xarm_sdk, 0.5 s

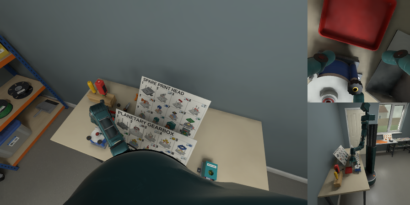R 514 170 96, 0 -12 -99, -69 -72 9, 82, tips 0 -48 152, 41 24 152, -45 26 152. Base. Camera 98 -19 861, 55 -13 -82, -23 -97 0
arm.set_servo_cartesian([514.5, 170.4, 96.0, 175.0, -4.9, -43.7])
arm.set_gripper_position(471)
arm.move_thumb(0.0, -48.3, 152.1)
arm.move_index(41.2, 23.8, 152.3)
arm.move_middle(-44.9, 25.9, 152.2)
base.move(0.0, 0.0, 0.0)

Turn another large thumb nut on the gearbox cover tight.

arm.set_servo_cartesian([521.5, 193.7, 97.1, 175.2, -4.9, -44.1])
arm.set_gripper_position(451)
arm.move_thumb(0.0, -48.4, 152.1)
arm.move_index(41.3, 24.2, 152.3)
arm.move_middle(-40.8, 23.3, 152.3)
